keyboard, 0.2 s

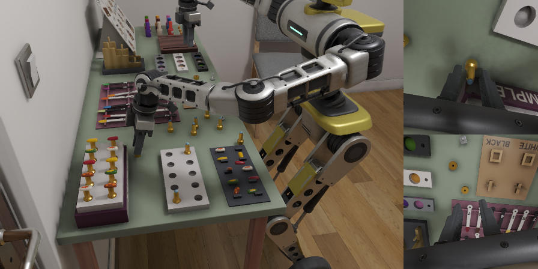R -48 454 1263, -1 100 0, 49 0 -87, 27. L -185 601 796, -24 97 -6, 25 0 -97, 30. Base. Camera 636, 0 57 82, 100 -1 0

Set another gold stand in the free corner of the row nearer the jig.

L> f2
